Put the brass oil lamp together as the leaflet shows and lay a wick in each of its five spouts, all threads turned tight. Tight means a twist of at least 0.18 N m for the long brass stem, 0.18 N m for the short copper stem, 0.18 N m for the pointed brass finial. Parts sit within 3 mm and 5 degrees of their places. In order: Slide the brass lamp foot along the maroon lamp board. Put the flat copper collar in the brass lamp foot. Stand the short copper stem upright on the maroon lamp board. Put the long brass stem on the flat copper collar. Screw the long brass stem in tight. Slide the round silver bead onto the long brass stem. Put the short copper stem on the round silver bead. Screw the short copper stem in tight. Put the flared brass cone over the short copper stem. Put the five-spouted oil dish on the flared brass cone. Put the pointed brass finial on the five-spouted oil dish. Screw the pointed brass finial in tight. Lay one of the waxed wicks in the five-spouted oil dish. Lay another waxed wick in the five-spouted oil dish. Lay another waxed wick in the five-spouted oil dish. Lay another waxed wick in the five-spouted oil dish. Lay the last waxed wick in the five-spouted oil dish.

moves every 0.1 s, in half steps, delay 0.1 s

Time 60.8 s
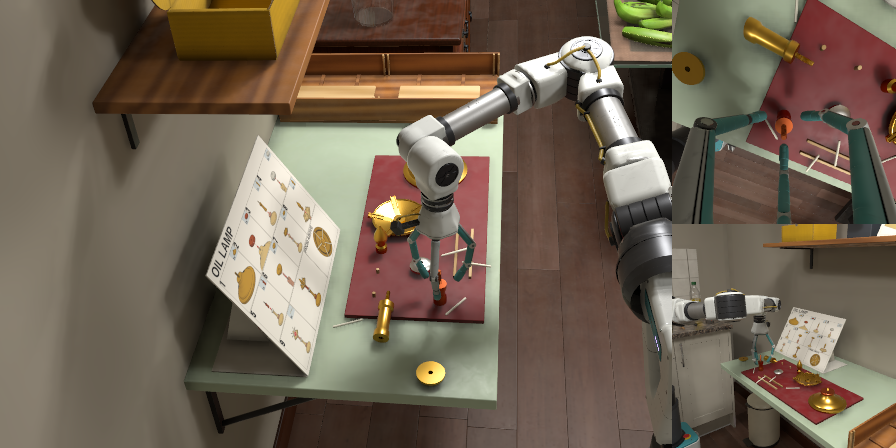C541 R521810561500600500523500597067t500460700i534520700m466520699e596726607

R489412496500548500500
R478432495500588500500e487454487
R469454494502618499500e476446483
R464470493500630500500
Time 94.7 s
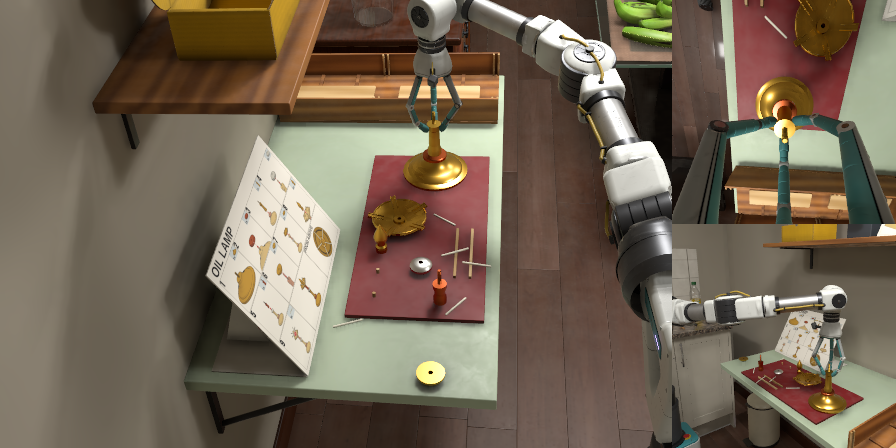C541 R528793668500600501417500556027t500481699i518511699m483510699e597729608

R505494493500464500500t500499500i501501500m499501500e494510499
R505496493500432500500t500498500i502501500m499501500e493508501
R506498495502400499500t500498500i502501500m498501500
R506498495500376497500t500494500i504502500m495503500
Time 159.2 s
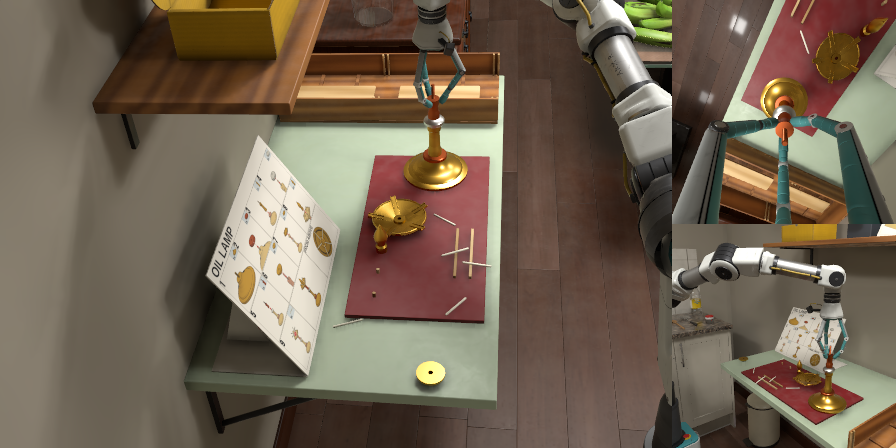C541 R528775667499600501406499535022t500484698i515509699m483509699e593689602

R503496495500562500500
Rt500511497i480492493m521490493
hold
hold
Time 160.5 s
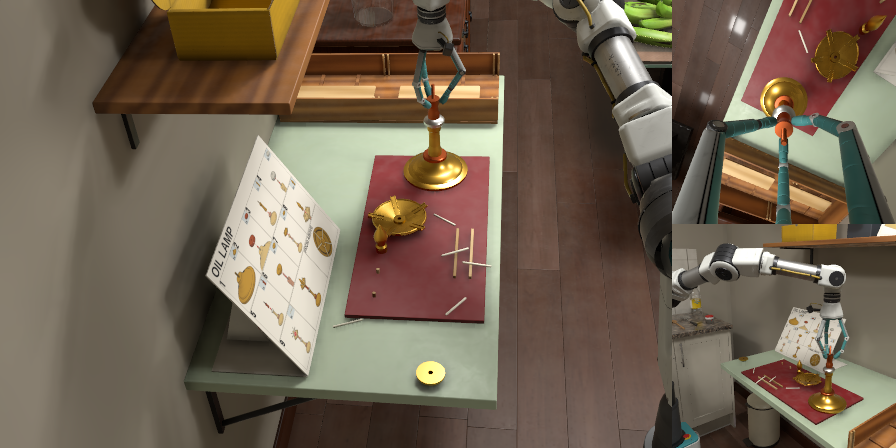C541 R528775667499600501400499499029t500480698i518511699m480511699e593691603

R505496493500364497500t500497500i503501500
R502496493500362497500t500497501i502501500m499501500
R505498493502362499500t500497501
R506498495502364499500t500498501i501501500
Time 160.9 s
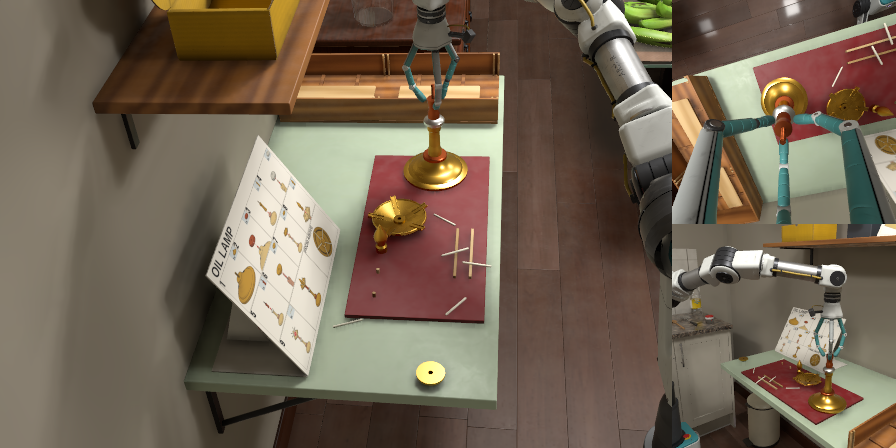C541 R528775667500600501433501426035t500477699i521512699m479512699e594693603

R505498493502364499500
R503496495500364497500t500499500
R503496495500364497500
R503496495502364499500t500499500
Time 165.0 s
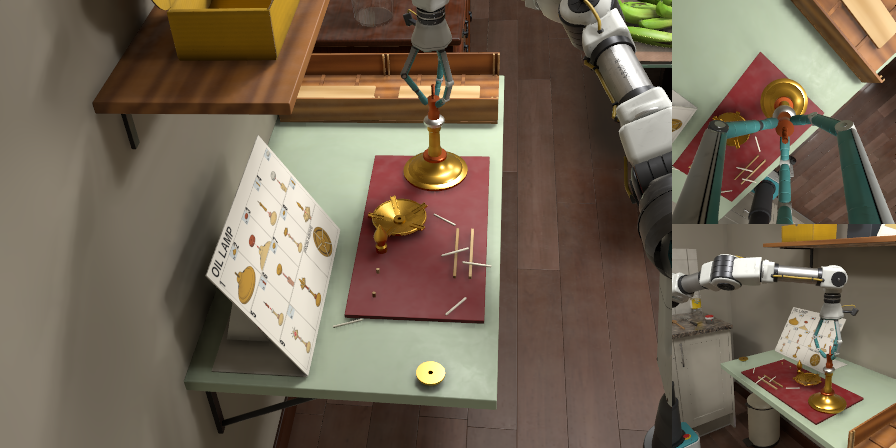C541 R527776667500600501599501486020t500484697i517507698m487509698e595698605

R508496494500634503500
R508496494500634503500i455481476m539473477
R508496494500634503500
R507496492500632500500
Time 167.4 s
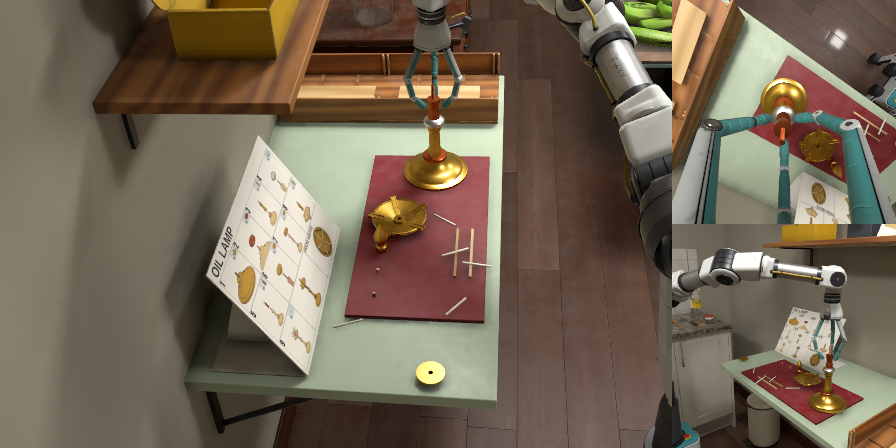C541 R528776667500600501488501401041t500473700i523513699m477514700e594694604

Ri500501500
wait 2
R503484495t500494500i505503500m495502500
R503468495t500489500i509506500m490505500e493508501
R503442495t500488500i510506500m489506500e490500497
R507424489m493504500e492486493
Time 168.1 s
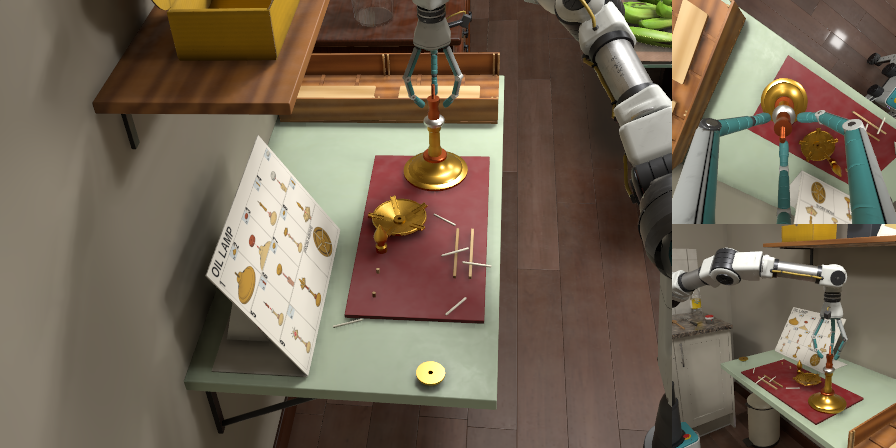C541 R528773667500600501488501401056t500465700i530517700m470517700e594694603

R515420468500496500500
R522426441500494500500
R531434414500490500500e572458491
R539440395500488500500e584450484
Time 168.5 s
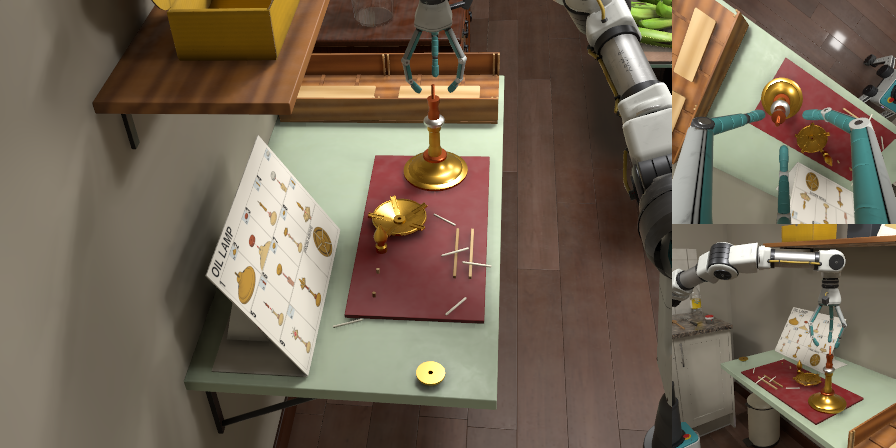C541 R530760662500600502491502400066t500460700i534520699m466519700e602687602

R542444380499486498500e586452480
R541456362497484500500e587468481
R536470349497480500500e582480484
R522494342497478500500
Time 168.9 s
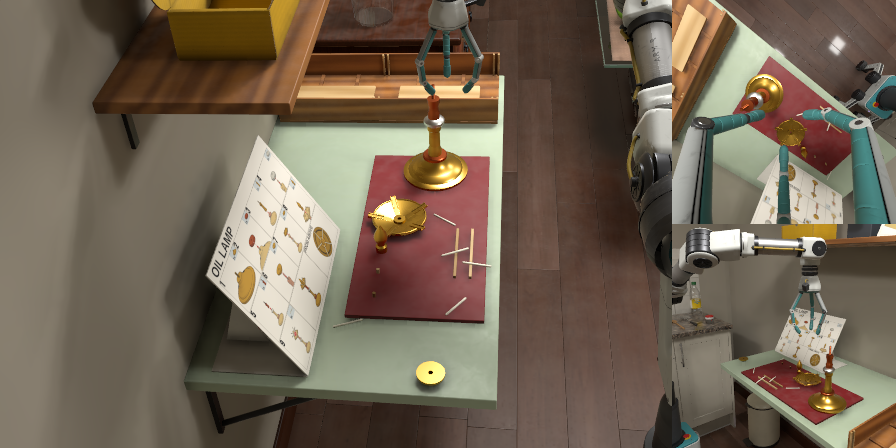C541 R536752641499600502499502400066t500460700i534520699m466519700e619678597

R508516337498478497500
R494538339498480497500
R485554343496480498500
R478568351497480500500
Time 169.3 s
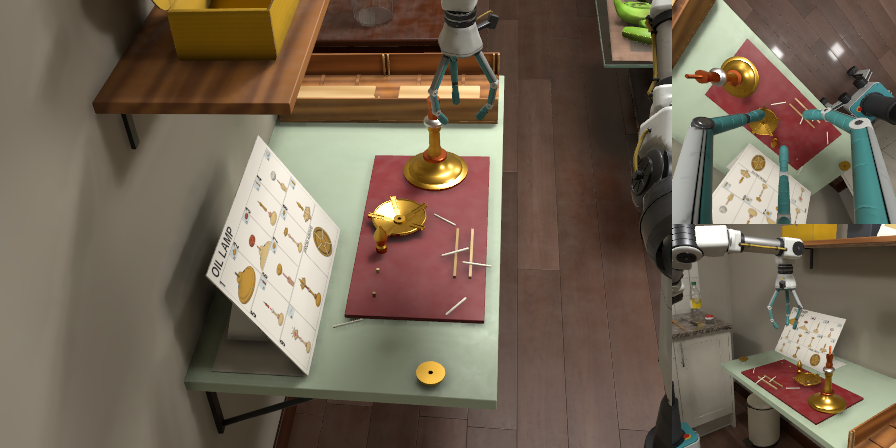C541 R537755614500600502512502401066t500460700i534520699m466519700e625676595

R475576356497480500500
R469580358497482500500
R467582360497482500500
R467584360498482501500
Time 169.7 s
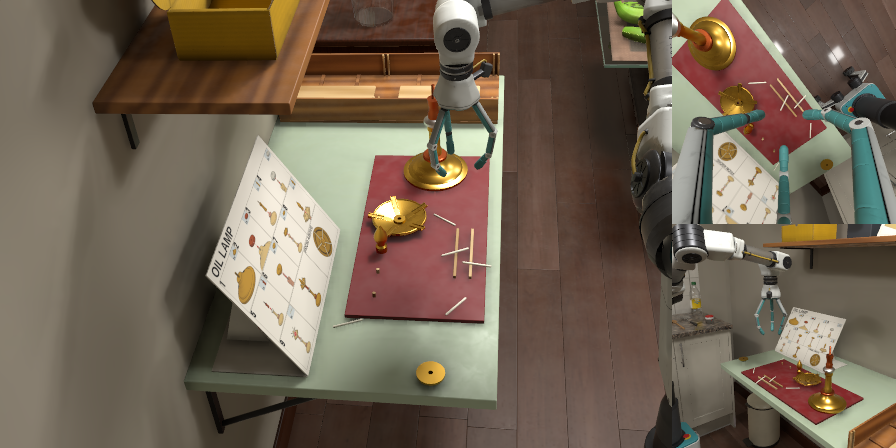C541 R532769589500600501523501403066t500460700i534520699m466519700e617678597

R469582361498482501500
R469582361497482502500
R467582363497482502500
R467582363497482502500
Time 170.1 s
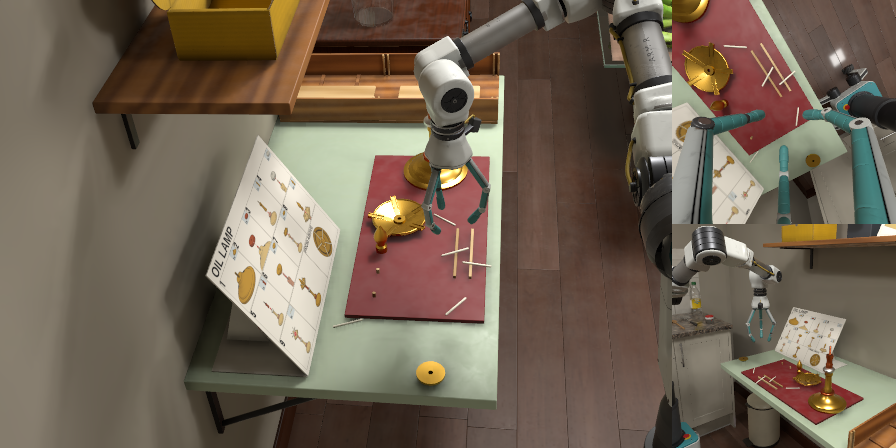C541 R526784565501600501534501406066t500460700i534520699m466519700e598677597

R467582363498482501500
R466582361498482501500
R467584360498482501500e343504431
R467584363497482502500e352538439
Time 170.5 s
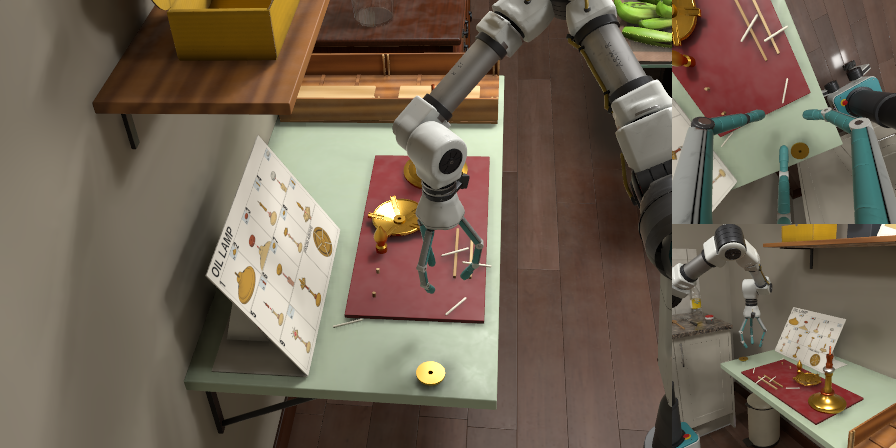C541 R520799541501600501544501410066t500460700i534520699m466519700e570673586

R468582367497482502500e365566449
R473580386497484502500e385574456
R479574412497488502500e408564455
R488560446e441548471
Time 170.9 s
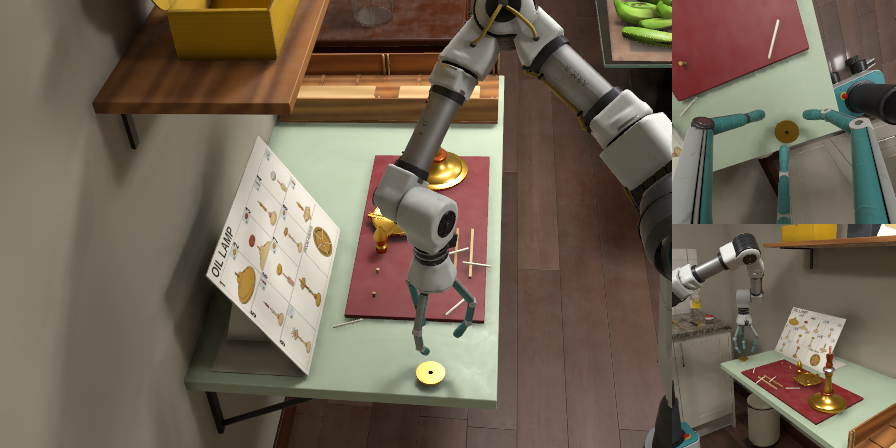C541 R514813520501600501553500415066t500460700i534520699m466519700e547684575

R495542471e466530483
R500522490
hold
R502500499
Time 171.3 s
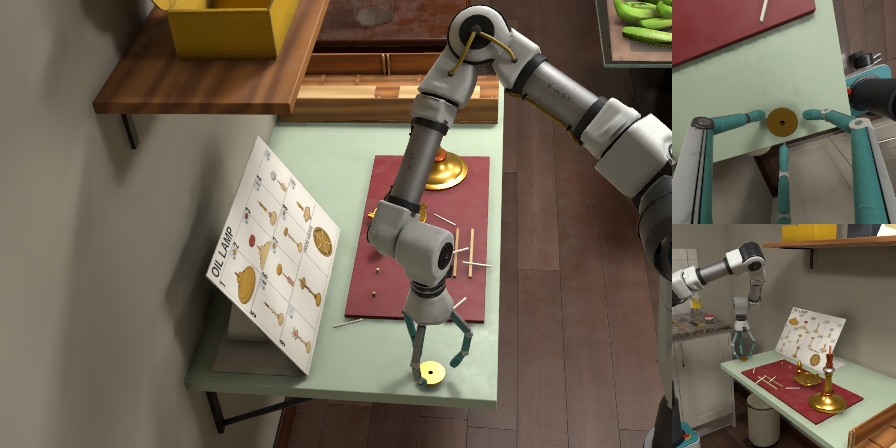C541 R513821515500600500554500416066t500460700i534520699m466519700e542687572

hold
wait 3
R500498500
hold
hold
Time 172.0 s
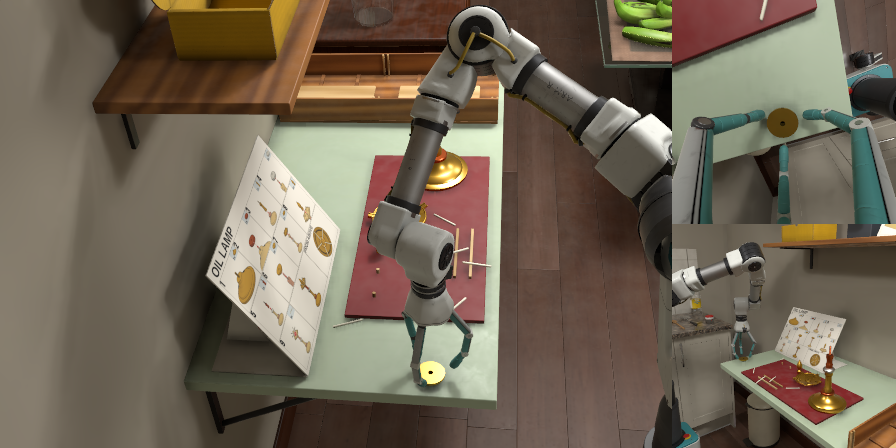C541 R513821515500600500555500416066t500460700i534520699m466519700e542687573

R500498500
R502498499
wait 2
R500504497
R500512497
R500520497
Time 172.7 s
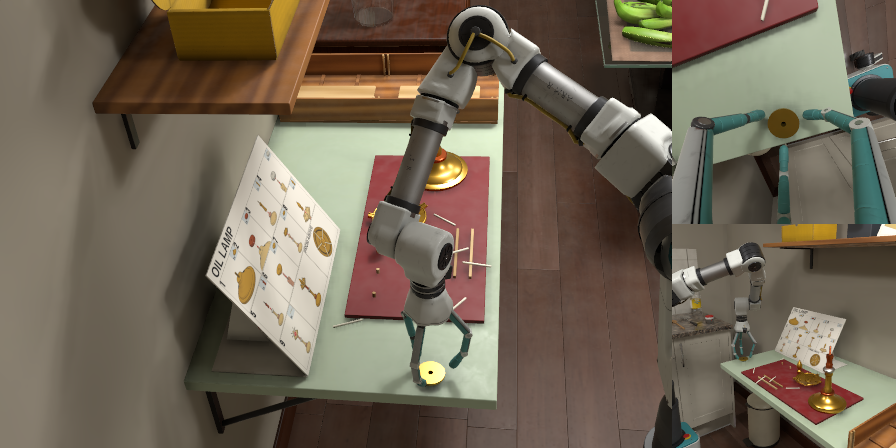C541 R512822515500600500554500416066t500460700i534520699m466519700e542688572

R500524497e492526506
R500518497e496530511
R500510497
hold
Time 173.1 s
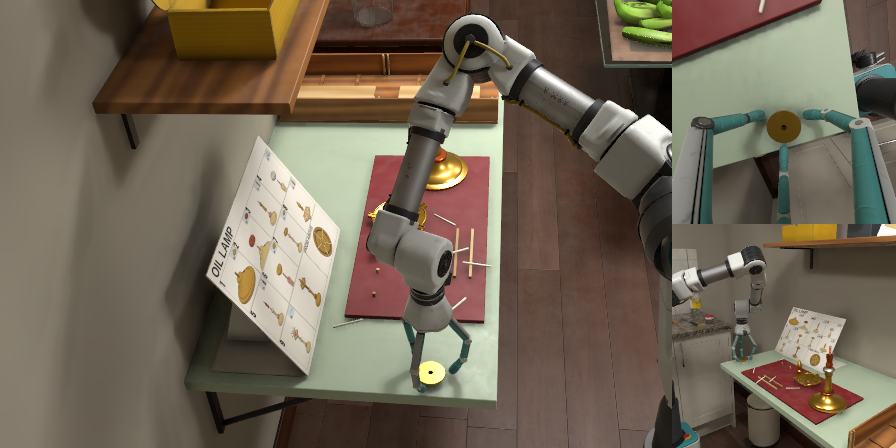C541 R512825515500600500554500416066t500460700i534520699m466519700e540691573

hold
hold
Rt500503500i497498500m503498500
Rt500509500i492496500m508496500
Rt500512500i490494500m511494500
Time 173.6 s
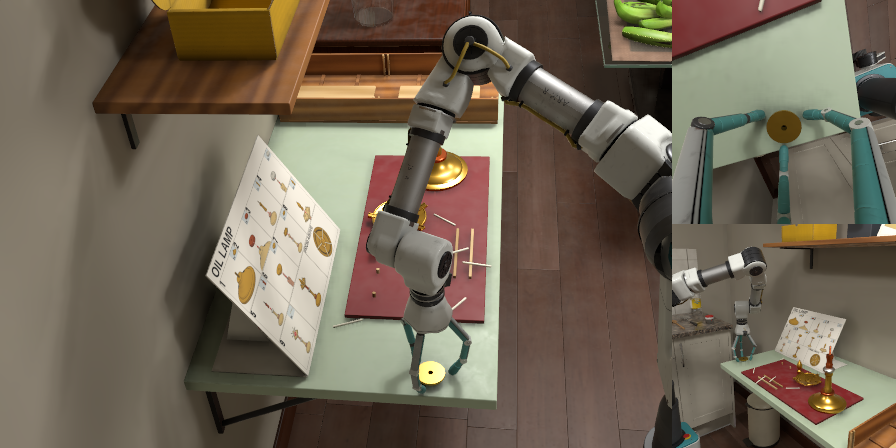C541 R512826515500600500554500416063t500462700i533519699m467519700e540691573

Rt500502500i499499500m502499500
Rt500505498i493496498m507496498
Rt500512497i485491496m514492496
Rt500518495i478487493m522487493
Ri479488494
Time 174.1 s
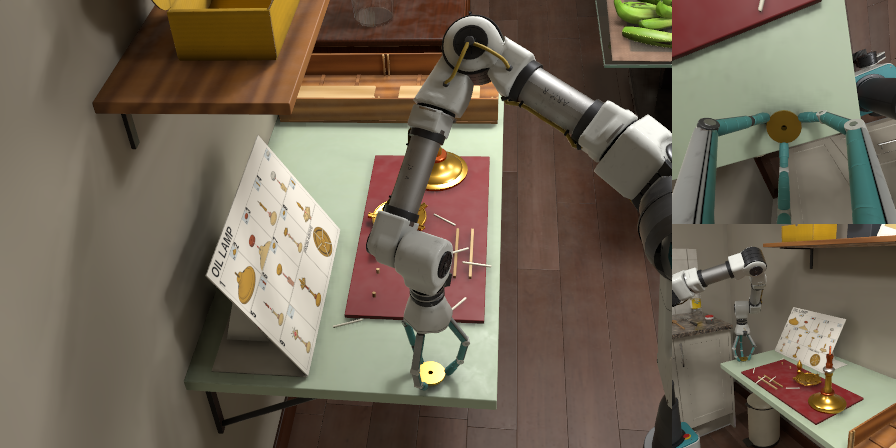C541 R512826515500600500554500416048t500470699i526515699m474515699e540692573

hold
hold
R503484498t500515497
R503468500
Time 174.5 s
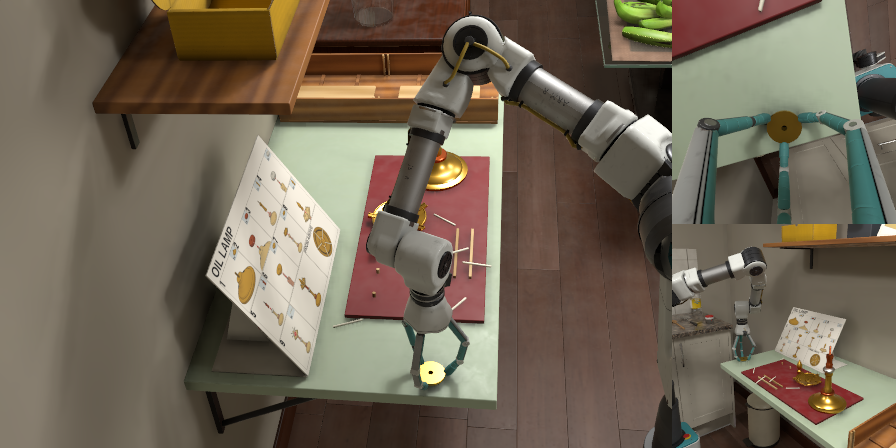C541 R512825515500600500554500416047t500471698i526516699m474515699e540691573

R504440515501502502500
R506422539500508500500
R509416582500516500500
R514422620502524499500e629496601
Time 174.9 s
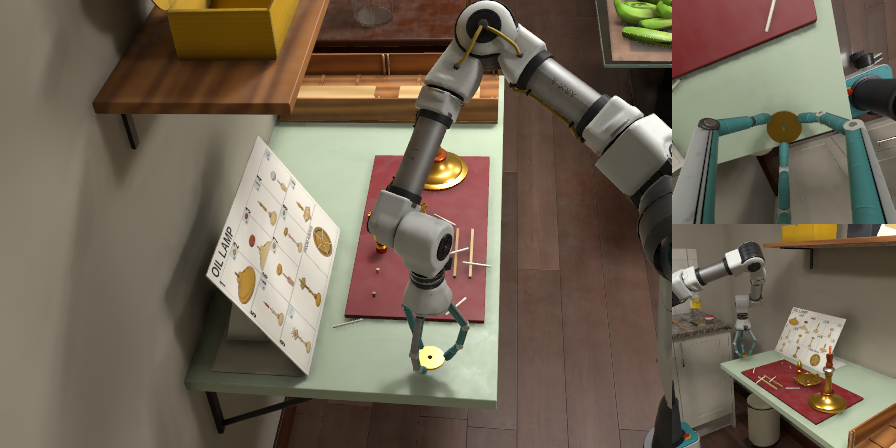C541 R513814521500600500551500414047t500471699i526516699m474515699e551686580

R516430646502528499500e649512606
R518434654502530499500e655528599
R517434656500532500500e654540584
R517434653502532499500e647554572
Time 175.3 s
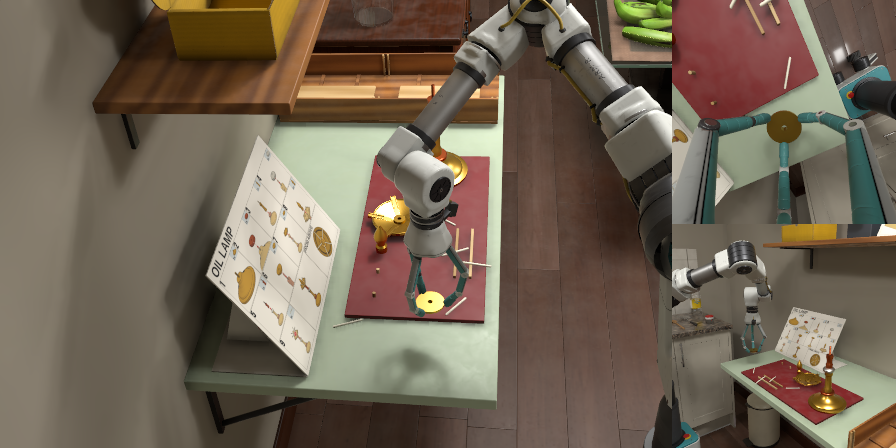C541 R515802548499600499535500406047t500471699i526516699m474515699e578689597

R517434653502532499500
R517434656503530498500
R517432656503530500500
R518432657504532499500
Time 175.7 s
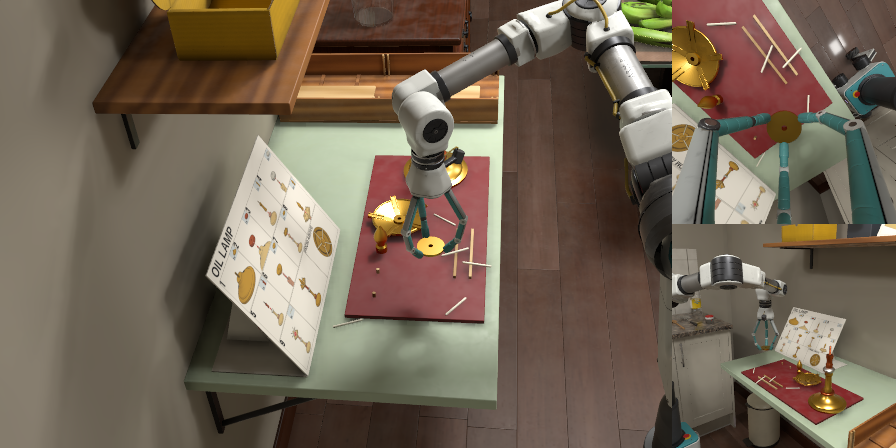C541 R518791575499600499517499402047t500471699i526516699m474515699e601702607

R517434656504532499500e560624521
R515434657503532498500
R518434657503532498500
R519432659503532498500m522489493
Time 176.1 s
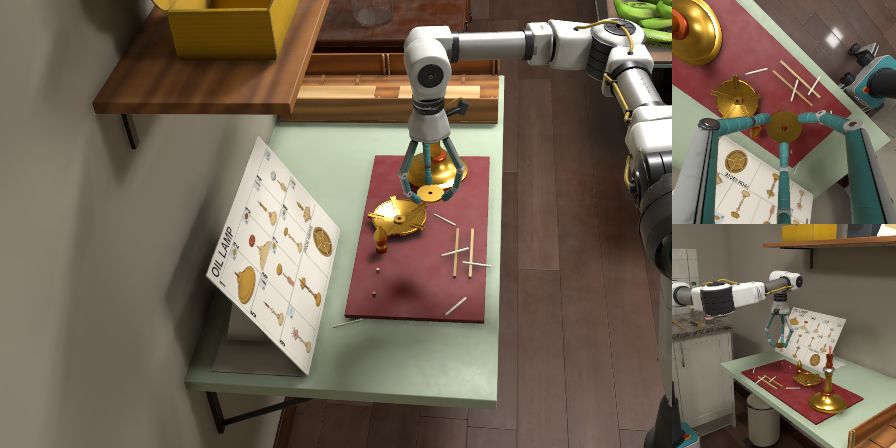C541 R520781602499600499499499400047t500471699i526516699m474515699e609723609

R521432657503532498500
R521430657503532498500
R519428659504532499500
R519428659504532499500
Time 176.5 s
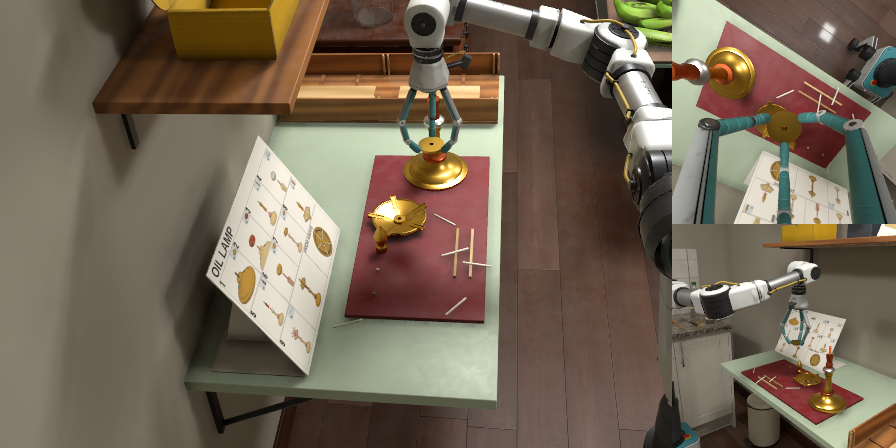C541 R524770630500600498480498402047t500471699i526515699m475516699e609716609

R518428657504532502500
R517432653504532502500
R514440640504528502500
R511454617506524501500
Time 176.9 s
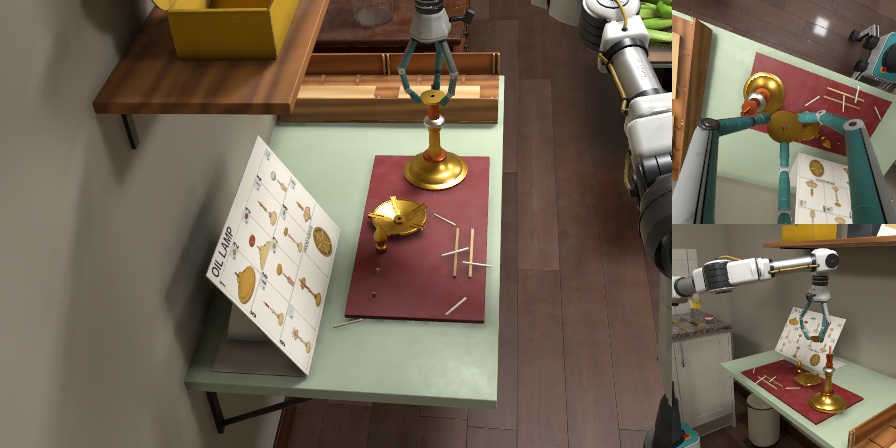C541 R527760657500600498462498408047t500471699i526515699m475516699e600698605

R507480576506516501500
R504504537
R506512511503504500500
hold
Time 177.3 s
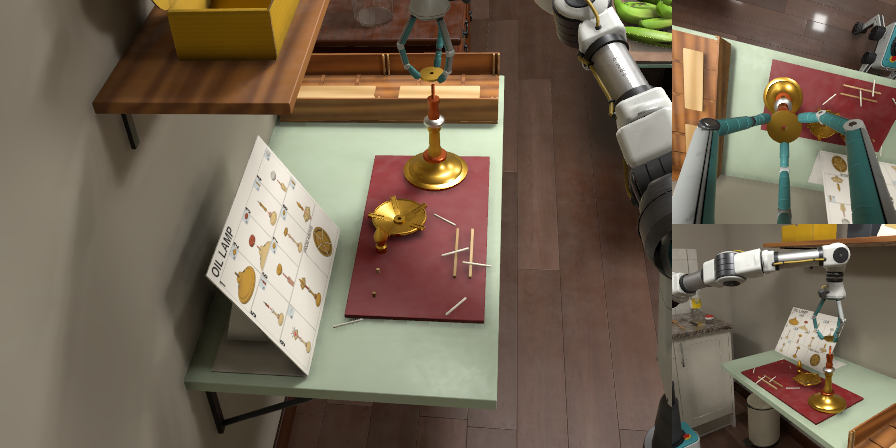C541 R527759668500600500455500411047t500471699i526515699m475516699e591696604

Ri479488493m520488493
hold
hold
R508506494
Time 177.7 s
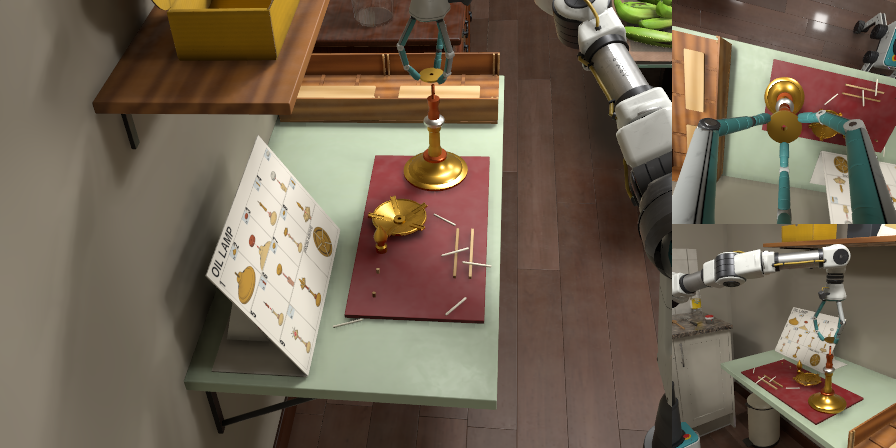C541 R527759668500600500455500411047t500471699i526515699m474515699e592696604

R508514494
R508520494
R508520494
R505524493
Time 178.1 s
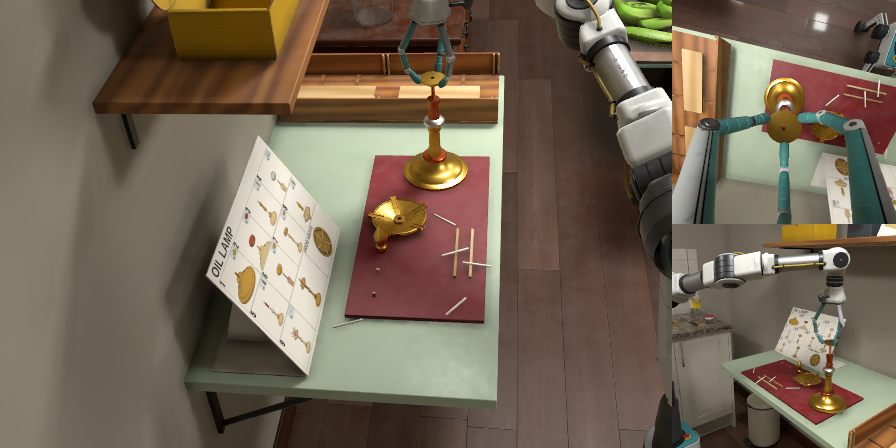C541 R528763668500600500455500411047t500471699i526515699m474515699e593698604

R505526493
R505530493
R505528493
R505526493
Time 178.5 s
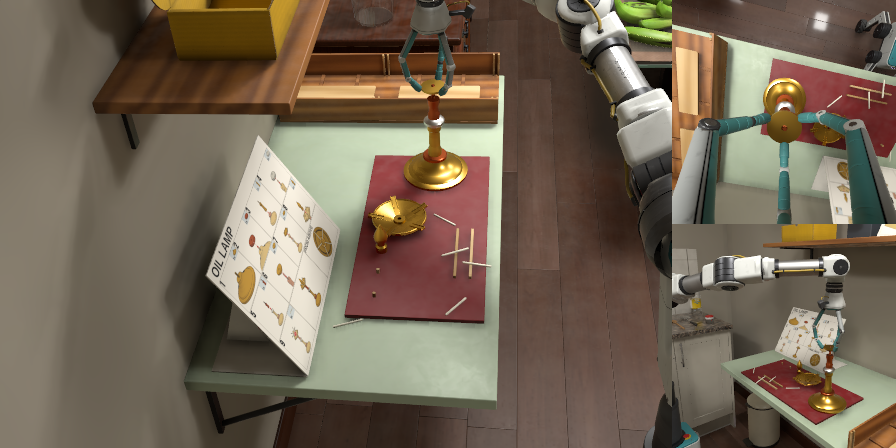C541 R528768668500600500455500411047t500471699i526515699m474515699e594700605

R505520493
hold
R505502493
hold
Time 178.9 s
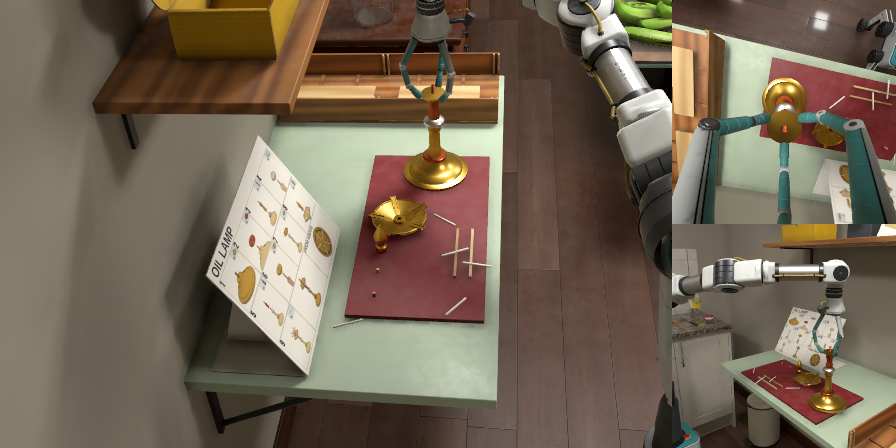C541 R528771668500600500455500411047t500471699i526515699m474515699e594701605

hold
Rt500507498i489494497m511494497
Rt500501500i500500501m501500500
Rt500499500i501500500m499500500
Rt500499500i501501500m499501500
R505498493t500498500i502501500m499501500
Rt500498500i502501500m498501500
Rt500494500i505502500m495502500
hold
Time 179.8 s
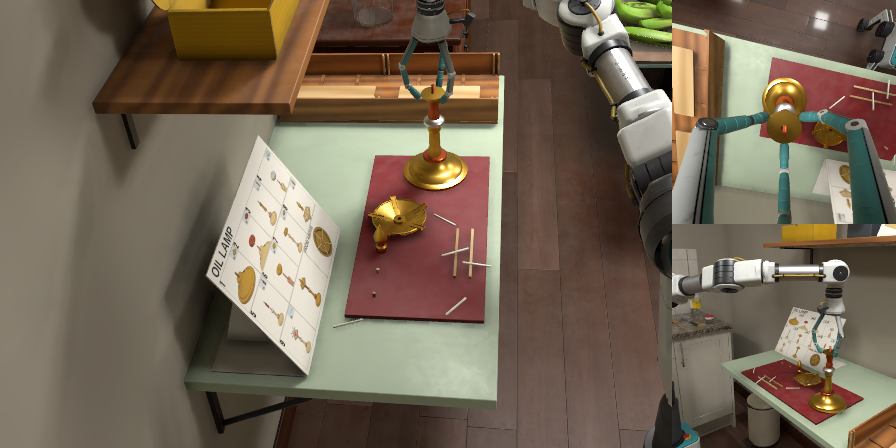C541 R528771668500600500455500411056t500466699i530518699m471517699e594701606

hold
hold
R505492493
R505484493
R505472493
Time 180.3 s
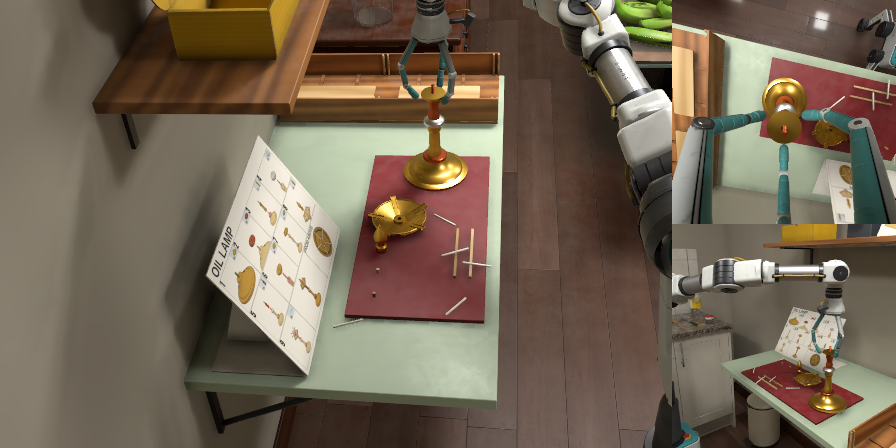C541 R528771668500600500455500411062t500463699i533519699m468519699e594701605

R505458493
R505454493
R505458493
R505472493
